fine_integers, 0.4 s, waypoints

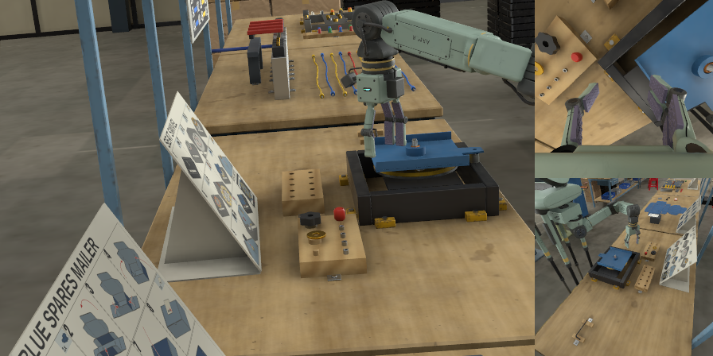R 683 48 159, -1 -1 -100, -64 -77 2, 79. Base. Camera 856 1699 614, 4 -96 -29, -100 -1 -9
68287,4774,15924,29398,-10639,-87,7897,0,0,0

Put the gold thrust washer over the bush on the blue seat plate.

75475,13185,12825,25156,-18766,-68,4364,1,0,0
